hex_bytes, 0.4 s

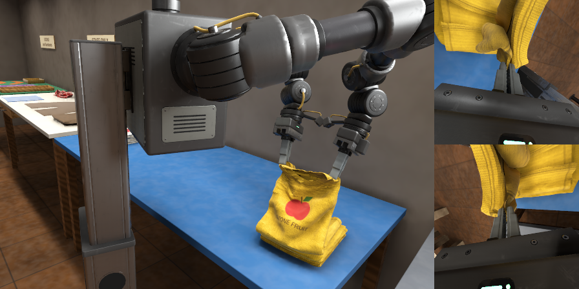R 330 301 736, -35 91 -22, 58 39 71, 4. L 214 303 832, -15 91 -38, -59 -39 -71, 3. Base. Camera 544, 1 30 95, 100 -5 0

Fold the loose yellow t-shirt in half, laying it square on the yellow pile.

7AAA2085F8777F7814F0783B5DF86778D7FB7F0FFF800800800
